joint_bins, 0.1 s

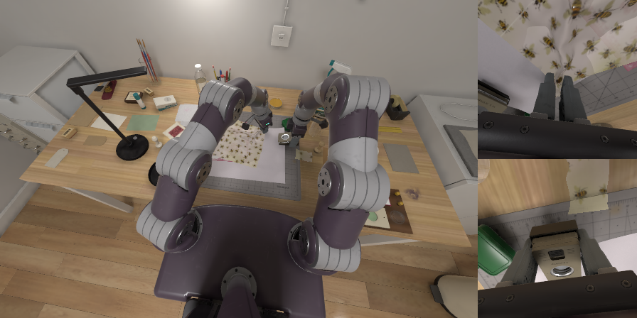R joints -2 35 16 87 -1 42 -86, 506 -178 47, 0 -1 -100, -100 3 0, 56. L joints -22 47 15 68 14 36 -43, 562 -46 30, 16 -22 -96, 81 58 0, 12. Torso joints 575. Base. Camera 9 7 684, 49 6 -87, 13 -99 0

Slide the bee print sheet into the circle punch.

128 128 128 128 128 128 128 125 129 129 127 127 125 126 139 33 128 128 128 128
